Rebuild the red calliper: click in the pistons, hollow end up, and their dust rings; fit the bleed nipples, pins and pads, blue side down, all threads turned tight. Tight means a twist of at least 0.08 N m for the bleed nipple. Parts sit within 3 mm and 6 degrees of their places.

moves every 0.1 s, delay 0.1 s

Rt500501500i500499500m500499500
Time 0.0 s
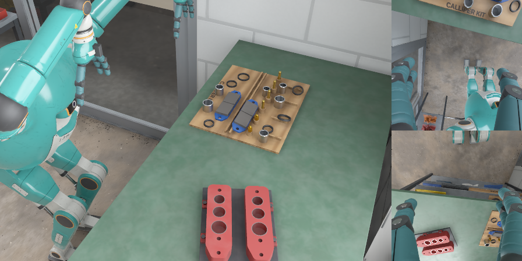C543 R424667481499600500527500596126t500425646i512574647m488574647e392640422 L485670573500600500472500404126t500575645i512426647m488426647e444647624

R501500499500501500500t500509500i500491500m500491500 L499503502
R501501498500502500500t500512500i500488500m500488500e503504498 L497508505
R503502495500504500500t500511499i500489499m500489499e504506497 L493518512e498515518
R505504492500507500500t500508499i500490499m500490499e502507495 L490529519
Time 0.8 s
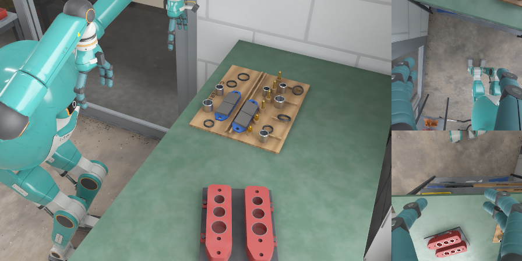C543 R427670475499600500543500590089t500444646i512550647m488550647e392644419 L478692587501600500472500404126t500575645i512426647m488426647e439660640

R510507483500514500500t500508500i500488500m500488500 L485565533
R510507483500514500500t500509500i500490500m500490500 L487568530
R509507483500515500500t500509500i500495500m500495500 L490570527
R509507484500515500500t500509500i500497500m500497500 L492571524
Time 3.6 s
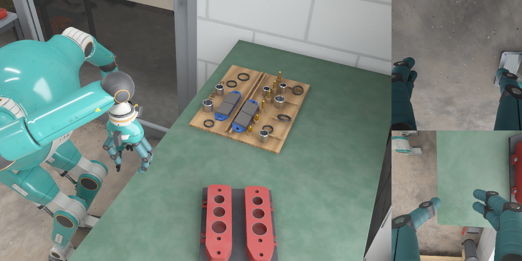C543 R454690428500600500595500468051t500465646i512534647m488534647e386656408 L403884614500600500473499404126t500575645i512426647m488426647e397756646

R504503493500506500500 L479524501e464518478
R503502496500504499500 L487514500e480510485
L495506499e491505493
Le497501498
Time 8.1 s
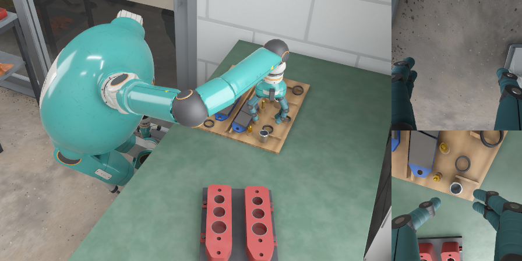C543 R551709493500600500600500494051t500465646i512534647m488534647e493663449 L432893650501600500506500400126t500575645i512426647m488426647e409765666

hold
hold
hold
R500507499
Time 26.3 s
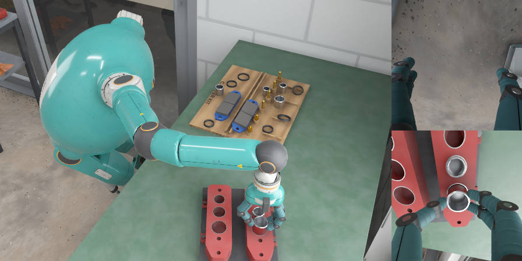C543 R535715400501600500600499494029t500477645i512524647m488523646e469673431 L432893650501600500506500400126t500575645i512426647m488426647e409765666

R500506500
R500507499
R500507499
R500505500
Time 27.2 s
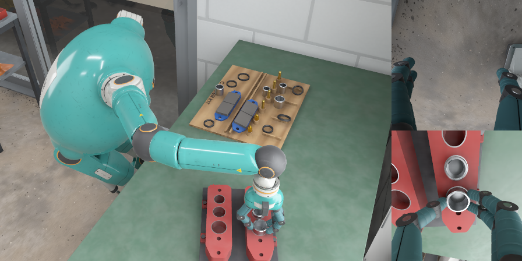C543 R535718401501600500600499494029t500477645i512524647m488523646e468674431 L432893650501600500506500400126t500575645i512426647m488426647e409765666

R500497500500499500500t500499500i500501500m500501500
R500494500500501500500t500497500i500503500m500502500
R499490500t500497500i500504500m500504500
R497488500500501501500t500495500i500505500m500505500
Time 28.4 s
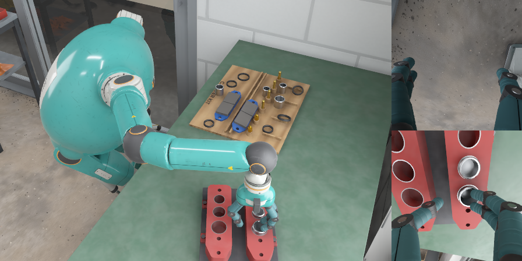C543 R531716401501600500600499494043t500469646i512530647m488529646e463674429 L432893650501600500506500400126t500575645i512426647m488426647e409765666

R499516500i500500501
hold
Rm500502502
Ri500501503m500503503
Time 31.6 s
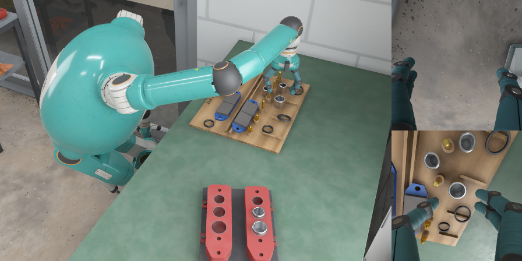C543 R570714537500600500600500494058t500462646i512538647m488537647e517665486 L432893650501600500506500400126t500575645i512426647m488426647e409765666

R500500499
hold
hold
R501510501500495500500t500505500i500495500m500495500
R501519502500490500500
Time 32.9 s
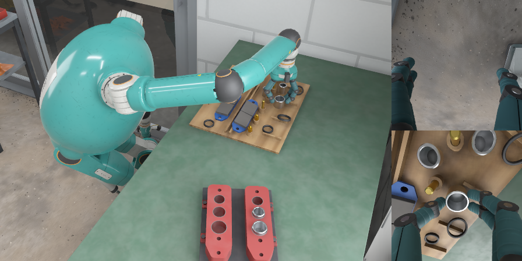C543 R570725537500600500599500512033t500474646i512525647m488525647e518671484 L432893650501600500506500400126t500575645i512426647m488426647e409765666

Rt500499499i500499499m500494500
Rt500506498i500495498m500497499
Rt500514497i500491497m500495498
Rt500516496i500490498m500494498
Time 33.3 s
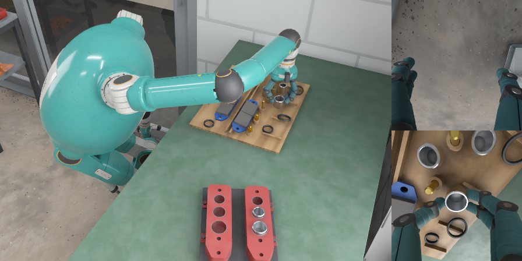C543 R570725537500600500599500512031t500474645i512523647m488522647e518671484 L432893650501600500506500400126t500575645i512426647m488426647e409765666

Rt500514496i500490497m500493497
Ri500489497m500492497
R500499500i500488497m500491497
R500493500
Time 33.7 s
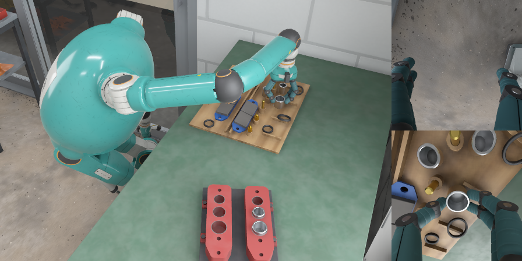C543 R570725537500600500599500512030t500476645i512524647m488522646e518671484 L432893650501600500506500400126t500575645i512426647m488426647e409765666

R500485500
R499477500
R498472498e494485501
R494471487500501500500t500514495i500487496m500490497
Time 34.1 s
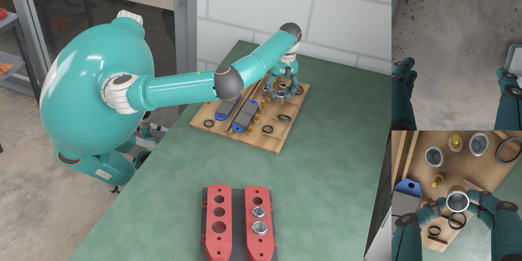C543 R570718537500600500599500512030t500476645i512524647m488522646e518669484 L432893650501600500506500400126t500575645i512426647m488426647e409765666

R489473474t500516495i500486496m500489497
R483482459500502500500t500517494i500485495m500488496
R478491448500502500500
R475495442500502500500
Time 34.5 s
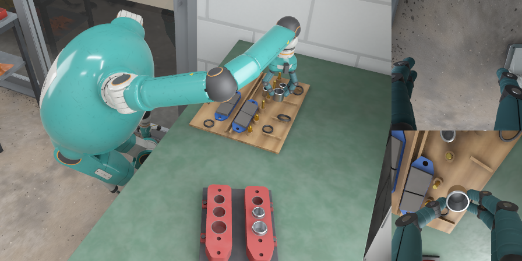C543 R566709527500600500599500510029t500477645i512524647m488522646e513663476 L432893650501600500506500400126t500575645i512426647m488426647e409765666

R474496442500502500500e467500450
R474496442500502501500e465500455
R474496442500502501500e464503459
R475497442500502501500e462506462
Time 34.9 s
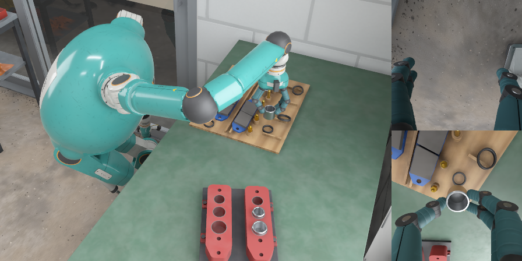C543 R553707499501600500600499507029t500476645i512524647m488522646e499664454 L432893650501600500506500400126t500575645i512426647m488426647e409765666

R475498441500502500500
R475498442500503500500
R474499442
R475500442499502501500
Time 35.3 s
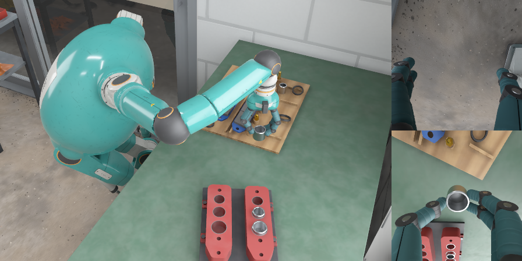C543 R542706474501600501600499503029t500476645i512524647m488522646e482667439 L432893650501600500506500400126t500575645i512426647m488426647e409765666

R475501441499502501500
R475501442500503500500
R474501442
R474502442499502500500
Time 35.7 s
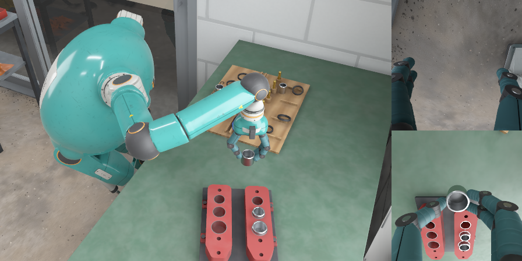C543 R530706449501600501600499500029t500476645i512524647m488522646e464672430 L432893650501600500506500400126t500575645i512426647m488426647e409765666

R474503442499502501500
R475504442500502501500e474510494
R475504442500502500500
R476505444499502500500
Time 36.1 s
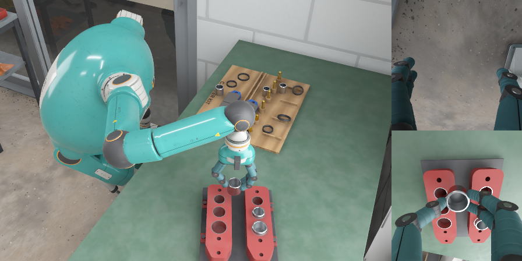C543 R519708424501600501600499497029t500476645i512524647m488522646e451675427 L432893650501600500506500400126t500575645i512426647m488426647e409765666

R477505448499503501500
R483508461
R489510475
R495507488
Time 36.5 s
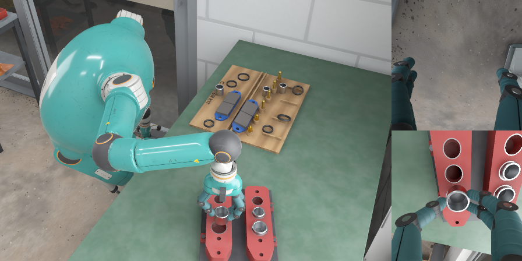C543 R511710405500600501600500494029t500476645i512524647m488522646e444677426 L432893650501600500506500400126t500575645i512426647m488426647e409765666

hold
R500500501
hold
hold
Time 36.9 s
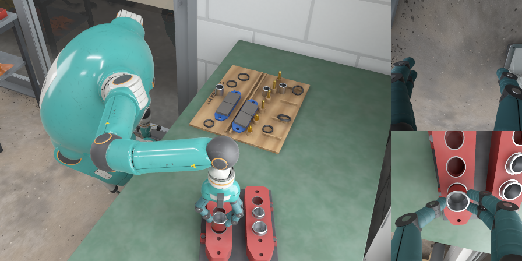C543 R509712402500600500600500494029t500476645i512524647m488522646e443677426 L432893650501600500506500400126t500575645i512426647m488426647e409765666

R500502500
R500504500499500500500
R500505500
R500505500
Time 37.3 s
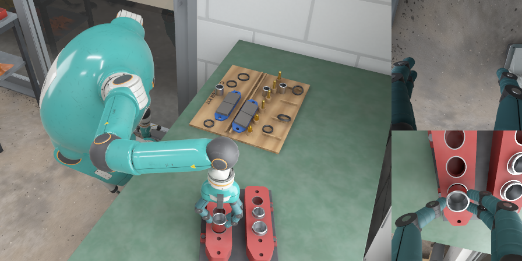C543 R509713402500600499600500494029t500476645i512524647m488522646e443677426 L432893650501600500506500400126t500575645i512426647m488426647e409765666

R500505500
R500505500
R500505500
R500506500
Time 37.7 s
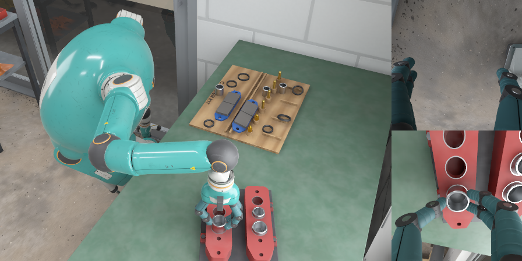C543 R509716402500600499600500494029t500476645i512524647m488522646e442678426 L432893650501600500506500400126t500575645i512426647m488426647e409765666

R500505500
R500504500
hold
R500501499
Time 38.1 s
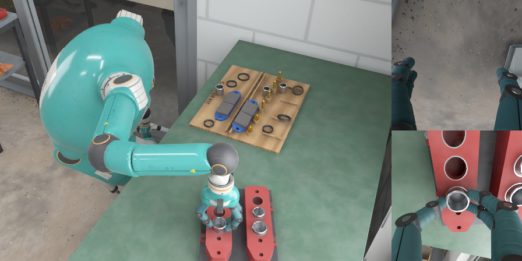C543 R510718402500600499600500494029t500476645i512524647m488522646e441678426 L432893650501600500506500400126t500575645i512426647m488426647e409765666

hold
hold
R500500500500499500500t500513496i500489497m500491498
R500499500500498500500t500504499i500496499m500497499
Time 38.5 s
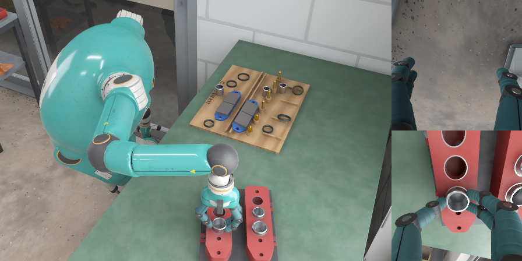C543 R510718402500600499600500494029t500476645i512524647m488522646e441678426 L432893650501600500506500400126t500575645i512426647m488426647e409765666

R500497500500500500500t500499500i500501500m500501500
R500494500t500498500i500502500m500502500
R499490500501501500500t500497500i500503500m500503500
R496488501501501500500t500496500i500504500m500504500
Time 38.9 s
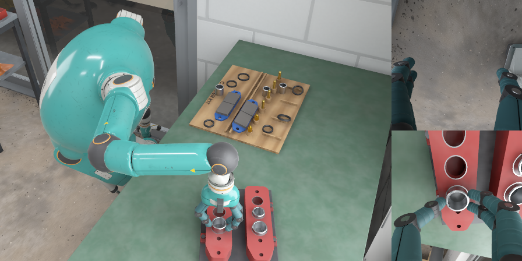C543 R510716402500600500600500494034t500474646i512526647m488524646e441678426 L432893650501600500506500400126t500575645i512426647m488426647e409765666

R491492501t500496500m500505500
R486498501
R488503501e487498501
R493507501
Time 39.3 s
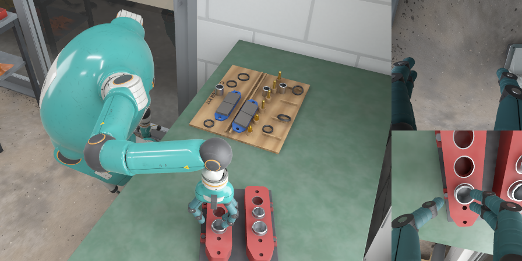C543 R505714403500600500600500494042t500470646i512529647m488529646e439678426 L432893650501600500506500400126t500575645i512426647m488426647e409765666

R497510501
R499513500
R499514500
R499516499m500501501
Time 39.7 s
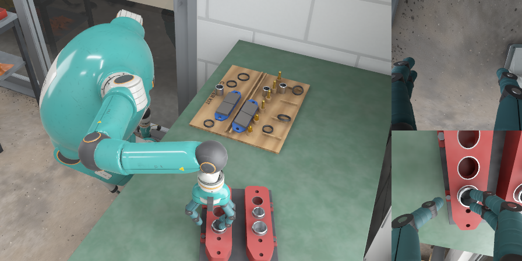C543 R504716403502600500600498494042t500470646i512529646m488528646e436677426 L432893650501600500506500400126t500575645i512426647m488426647e409765666

Rm500502502
R498515500i500502502
Ri500503503m500503503
Rm500504503
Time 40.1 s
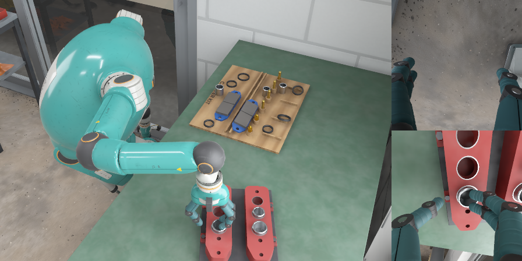C543 R505717403504600500600496493041t500470646i512528645m488528645e435678426 L432894650501600500506499400126t500575645i512426647m488426647e409765666

R498512499t500496500i500508503m500508503
R499500499t500495500i500509503m500510503
R499488501i500510503m500510503
R502484509500499503500m500509502e506490502
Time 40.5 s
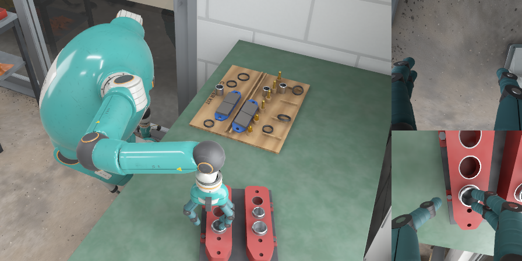C543 R504716403502600500600498493051t500466646i512534648m488534648e435677426 L432893650501600500506500400126t500575645i512426647m488426647e409765666

R502486521500498502500i500500499m500500499e501489503
R503491539500496501500i500497498m500496498e497493502
R504494554501494500500e496496501
R505495563501493500500i500498499e501499500
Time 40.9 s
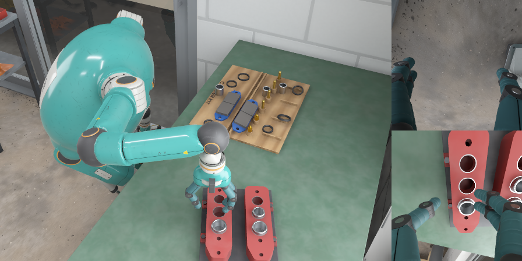C543 R505710415500600500600500498053t500465646i512535647m488535647e435674427 L432893650501600500506500400126t500575645i512426647m488426647e409765666

R506495567500493500500i500499500
R506495568500494500500
R505496568501494500500
R506497569502493500500
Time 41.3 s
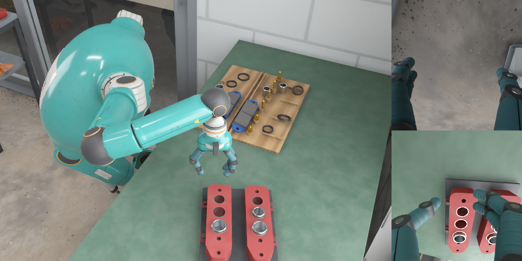C543 R508708443500600499600500507052t500465646i512534647m488534646e438673427 L432893650501600500506500400126t500575645i512426647m488426647e409765666

R506497569501493500500
R506498569501493500500
R506499568501493500500
R505499568501493500500
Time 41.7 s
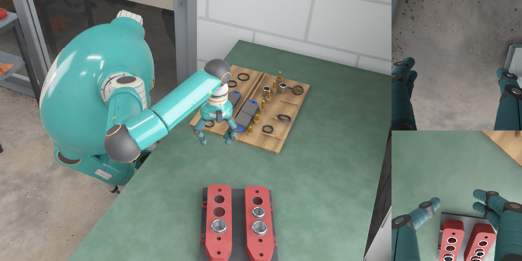C543 R510708472500600499598500518052t500465646i512534647m488534646e452671428 L432893650501600500506500400126t500575645i512426647m488426647e409765666

R505500568501493500500e558495519
R505501569501494500500e559491526
R505501568501494500500
R505503568501493500500
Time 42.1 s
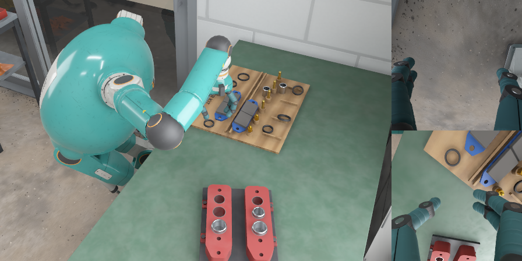C543 R512708501500600499596500527052t500465646i512534647m488534646e477669436 L432893650501600500506500400126t500575645i512426647m488426647e409765666

R506504567501493500500
R506504568501493500500e549492552
R505505567501493500500
R504509565500494500500
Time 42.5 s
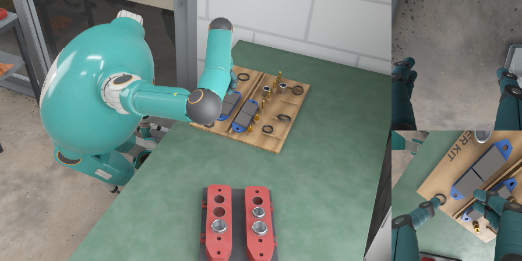C543 R515709530500600500593500537052t500465646i512534647m488534646e501666455 L432893650501600500506500400126t500575645i512426647m488426647e409765666

R504514560500494500500
R503517545501495500500
R502516528
R501510513501499499500
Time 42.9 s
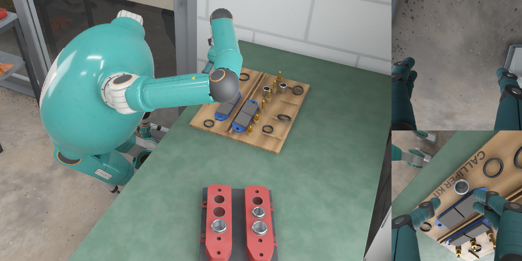C543 R517715553499600500590501544052t500465646i512534647m488534646e515666478 L432893650501600500506500400126t500575645i512426647m488426647e409765666

hold
hold
R500500499
hold
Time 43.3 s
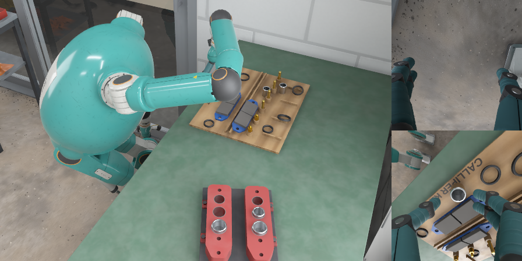C543 R517717555500600500590500545052t500465646i512534647m488534646e516667481 L432893650501600500506500400126t500575645i512426647m488426647e409765666

hold
R501507500t500505500i500495500m500495500
R501514500
R501516500t500505500i500495500m500495500e501504499
R501514500500500501500t500506500i500495500m500495500
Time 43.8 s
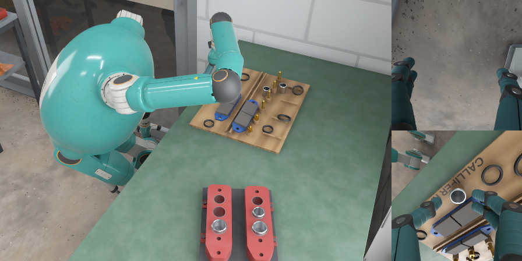C543 R517720555500600500590500545045t500468646i512531647m488531647e517669481 L432893650501600500506500400126t500575645i512426647m488426647e409765666

R500510500t500506500i500495500m500495500
R500506500500500500500t500506500i500495500m500495500
R500502500t500506500i500495500m500495500
R500501500t500506500i500495500m500495500
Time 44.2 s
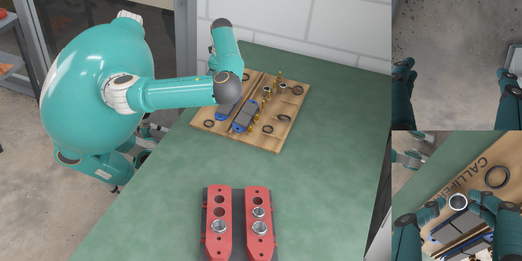C543 R517724555499600500590501545035t500474646i512526647m488526647e517670481 L432893650501600500506500400126t500575645i512426647m488426647e409765666

Rt500506500i500495500m500495500
Rt500501500i500498500m500495500
Rt500504498i500497499m500498499
Rt500511496i500492498m500494498
Rt500517493i500488496m500490496
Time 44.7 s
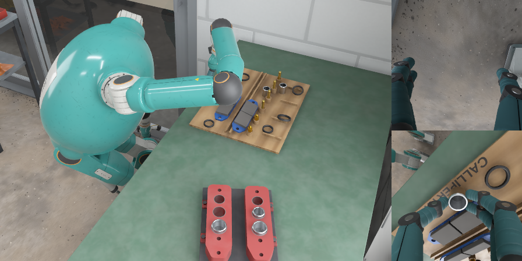C543 R518724555500600500590500545025t500479646i512522647m488521647e517670480 L432893650501600500506500400126t500575645i512426647m488426647e409765666

Rt500517493i500487496m500488496
Rm500488496
Ri500486495
R500499500
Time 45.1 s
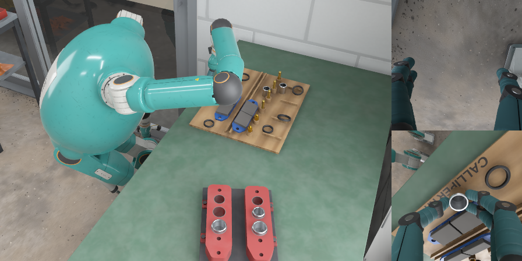C543 R517725555500600500590500545023t500481645i512521647m488521646e517671480 L432893650501600500506500400126t500575645i512426647m488426647e409765666

R500493499
R500485497
R500477486500502500500
R499472471500503500500
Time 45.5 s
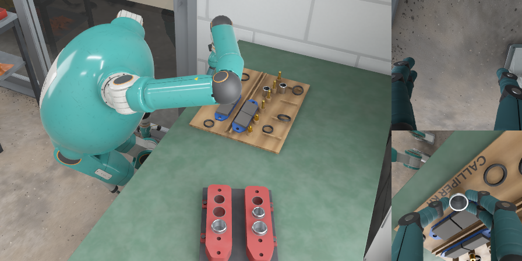C543 R517720554500600500590500545023t500481645i512521647m488521646e517669480 L432893650501600500506500400126t500575645i512426647m488426647e409765666

R498469453500505500500
R497469440500506500500
R497479434500507500500e461497444
R497490433499507501500e456502445
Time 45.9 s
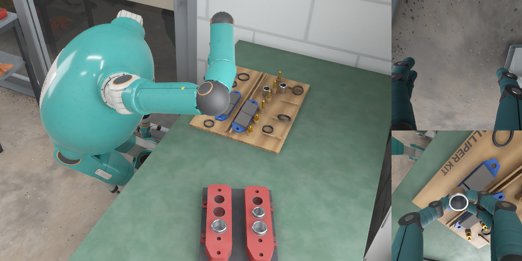C543 R516708532500600501593499537023t500481645i512521647m488521646e507666463 L432893650501600500506500400126t500575645i512426647m488426647e409765666

R498496432499507501500e452506449
R498497432499507500500
R497497433500507500500
R497498433499508500500
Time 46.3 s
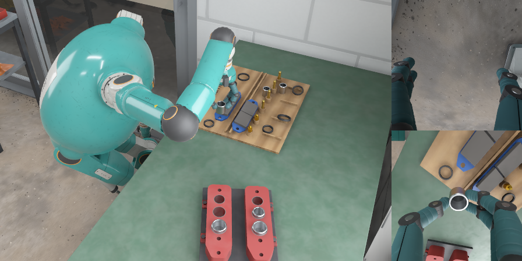C543 R515706503500600500596500527023t500481645i512521647m488521646e486668441 L432893650501600500506500400126t500575645i512426647m488426647e409765666

R497499433499508500500
R498500433499507500500
R498501433499507500500
R497502433499507500500e457507490
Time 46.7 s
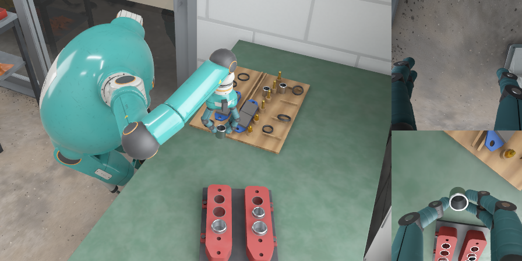C543 R514706475500600500599500516023t500481645i512521647m488521646e462671430 L432893650501600500506500400126t500575645i512426647m488426647e409765666

R497503433499507500500
R497503433500507500500
R497504433499507500500
R498504433499507500500
